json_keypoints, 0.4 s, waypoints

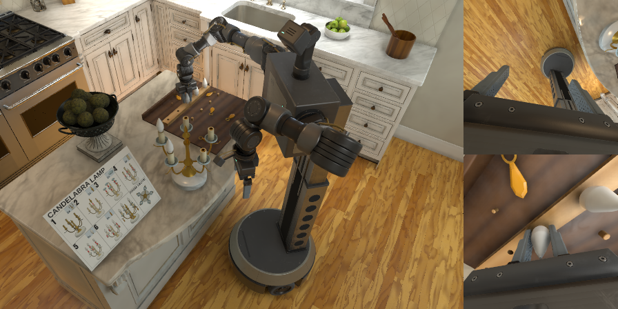R 436 -596 50, 0 0 -100, -94 -33 0, 30. L 360 361 441, 0 0 -100, 0 -100 0, 110. Base. Camera 582 1066 1341, -17 -67 -73, -98 21 4
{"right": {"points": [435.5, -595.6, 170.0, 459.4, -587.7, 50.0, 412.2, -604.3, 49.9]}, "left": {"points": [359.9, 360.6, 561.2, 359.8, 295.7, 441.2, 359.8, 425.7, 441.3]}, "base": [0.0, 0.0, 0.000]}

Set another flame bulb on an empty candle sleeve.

{"right": {"points": [435.9, -595.5, 174.8, 457.4, -588.7, 54.8, 415.4, -603.4, 54.8]}, "left": {"points": [360.0, 360.7, 561.2, 360.0, 295.8, 441.2, 360.0, 425.8, 441.2]}}
